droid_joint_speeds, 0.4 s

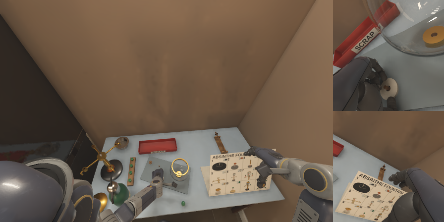R joints 49 22 -37 129 27 -108 -4, 402 -233 476, 0 0 -100, 98 20 0, 96, tips 15 -12 123, 21 106 124, 4 106 125, -13 107 122, -28 104 102. L joints 13 2 -36 44 -56 -27 88, 396 159 6, 0 0 -100, -95 -31 0, 22, tips 17 -21 106, 17 -72 108, 6 -44 70, -10 -40 62, -21 -39 56. Torso joints 832. Base. Head 18 43. Camera 112 25 959, 70 22 -68, 30 -95 0

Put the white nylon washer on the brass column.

[0.00, 0.00, 0.00, 0.00, 0.00, 0.00, 0.00, 0.00, 0.000, 0.000, 0.000, 0.000, 0.000, 0.000, 0.000, 0.000, 0.000, 0.000, 0.000, 0.000, 0.000, 0.000, 0.000, 0.02, -0.03, 0.02, 0.07, 0.04, -0.01, -0.09, 0.94, 0.000, 0.000, 0.000, 0.000, 0.000, 0.000, 0.000, 0.000, -0.008, 0.000, 0.000, -0.004, -0.001, 0.000, -0.005, 0.000, 0.000, 0.000, 0.000, 0.00, 0.00]
